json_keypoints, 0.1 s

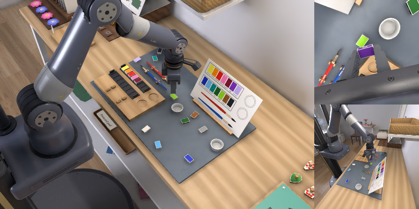R 542 -48 84, 1 0 -100, -61 -79 0, 29. Base. Camera -35 -754 1056, 37 53 -76, 81 -59 -1
{"arm": {"points": [541.2, -47.9, 204.3, 556.8, -28.8, 84.4, 526.9, -67.4, 84.3]}, "base": [0.0, 0.0, 0.000]}

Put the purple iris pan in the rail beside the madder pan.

{"arm": {"points": [509.5, 14.2, 204.9, 529.6, 24.9, 85.1, 491.9, 4.1, 84.7]}}
